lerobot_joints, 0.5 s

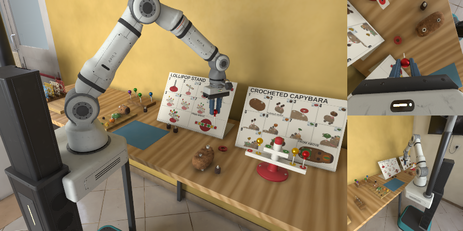R joints 39 33 97 -1 51 85, 484 -354 192, -2 0 -100, -84 55 2, 24. Torso joints 558. Base. Camera -457 -675 631, 79 45 -43, 49 -87 -1
{"j1.pos": 39.5, "j2.pos": 32.6, "j3.pos": 97.3, "j4.pos": -1.3, "j5.pos": 50.9, "j6.pos": 84.5, "grip.pos": 22, "t1.pos": 557.6, "forward.pos": 0.0, "left.pos": 0.0, "turn_left.pos": 0.0}

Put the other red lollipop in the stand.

{"j1.pos": 49.6, "j2.pos": 40.9, "j3.pos": 83.6, "j4.pos": -1.9, "j5.pos": 55.8, "j6.pos": 74.6, "grip.pos": 1, "t1.pos": 557.6, "forward.pos": -0.1, "left.pos": 0.0, "turn_left.pos": 0.0}
